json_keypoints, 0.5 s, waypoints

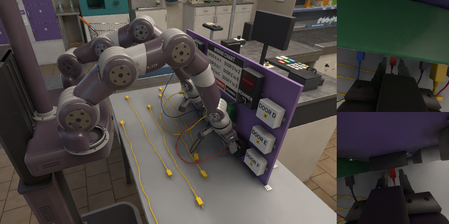R 587 -220 931, 42 0 -91, -1 -100 0, 34. L 588 -14 948, 42 -1 -91, -2 -100 0, 34. Base. Camera 107 -747 1537, 31 78 -55, 93 -37 0
{"right": {"points": [536.3, -220.1, 1039.8, 586.9, -193.4, 930.9, 586.4, -247.2, 930.7]}, "left": {"points": [536.8, -12.8, 1056.3, 587.1, -40.5, 947.5, 588.1, 13.2, 947.6]}, "base": [0.0, 0.0, 0.000]}

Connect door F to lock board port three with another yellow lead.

{"right": {"points": [506.4, -216.9, 1076.6, 564.2, -195.2, 970.3, 555.4, -248.2, 968.2]}, "left": {"points": [472.4, 6.8, 1134.8, 522.1, -15.7, 1024.6, 518.3, 38.0, 1025.1]}, "base": [0.1, 0.0, 0.000]}
